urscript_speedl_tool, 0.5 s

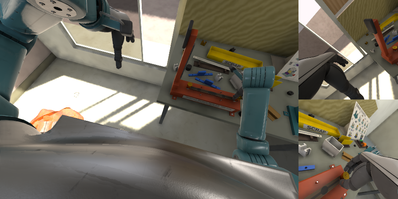R 434 478 242, 0 100 0, 99 0 17, 26, tips 15 25 124, 24 65 125, 7 66 125. L -77 254 293, 0 100 0, -24 0 -97, 96, tips 15 12 123, 21 -106 124, 4 -106 125. Base. Camera 1361, 0 90 43, 100 0 0

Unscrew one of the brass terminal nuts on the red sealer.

speedl(in_tool([0.000, 0.000, 0.000, 0.00, 0.00, 0.00]), a=5) # right
rq_move(208) # right
set_thumb([0.000, 0.008, 0.000]) # right
set_index([0.000, -0.007, 0.000]) # right
set_middle([0.000, -0.007, 0.001]) # right
speedl(in_tool([0.000, 0.000, 0.000, 0.00, 0.00, 0.00]), a=5) # left
rq_move(0) # left
set_thumb([0.000, 0.000, 0.000]) # left
set_index([0.000, 0.000, 0.000]) # left
set_middle([0.000, 0.000, 0.000]) # left
set_base([0.000, 0.000, 0.000])
